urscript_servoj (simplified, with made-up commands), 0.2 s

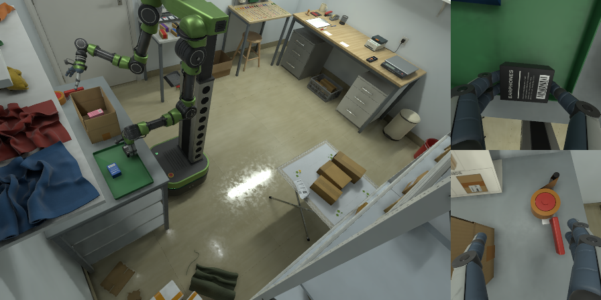R joints 36 11 99 53 -103 57, 571 -409 191, 57 0 -82, 0 -100 0, 126, tips 0 -75 145, 12 74 146, -12 74 147. L joints 3 -5 98 40 -89 89, 451 166 38, 7 0 -100, 4 -100 0, 69, tips 0 43 145, 12 -43 147, -12 -44 147. Torso joints 715. Base. Camera 698 1181 1333, -47 -43 -77, -80 58 16
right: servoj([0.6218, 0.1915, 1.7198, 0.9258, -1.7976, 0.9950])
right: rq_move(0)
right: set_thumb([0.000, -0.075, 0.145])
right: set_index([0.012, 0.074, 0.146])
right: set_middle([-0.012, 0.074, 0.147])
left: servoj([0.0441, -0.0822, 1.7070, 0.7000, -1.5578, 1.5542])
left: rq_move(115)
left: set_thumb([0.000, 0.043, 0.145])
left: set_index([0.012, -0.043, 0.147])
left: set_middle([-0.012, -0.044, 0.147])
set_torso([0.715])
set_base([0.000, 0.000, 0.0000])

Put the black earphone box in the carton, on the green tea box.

right: set_thumb([0.000, -0.076, 0.145])
right: set_index([0.012, 0.073, 0.147])
right: set_middle([-0.012, 0.073, 0.147])
left: servoj([0.0410, -0.0809, 1.8233, 0.7022, -1.6469, 1.6324])
left: rq_move(145)
left: set_thumb([0.000, 0.030, 0.144])
left: set_index([0.012, -0.031, 0.146])
left: set_middle([-0.012, -0.033, 0.146])
set_base([0.000, 0.000, 0.0002])
